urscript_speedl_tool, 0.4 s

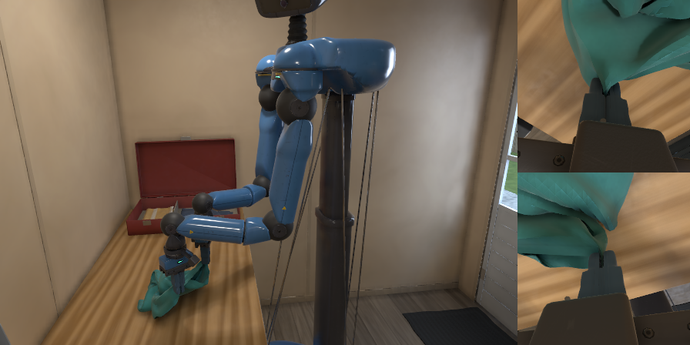R -209 649 1122, -1 100 0, 7 0 100, 2. L -270 650 950, -1 100 0, 76 0 65, 5. Base. Camera 785, -1 27 96, 100 2 0

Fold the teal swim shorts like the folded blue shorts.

speedl(in_tool([0.025, 0.003, -0.083, 0.02, 0.13, -0.08]), a=5) # right
rq_move(255) # right
speedl(in_tool([0.022, 0.013, -0.090, 0.13, 0.05, -0.07]), a=5) # left
rq_move(255) # left
set_base([0.000, 0.000, 0.000])
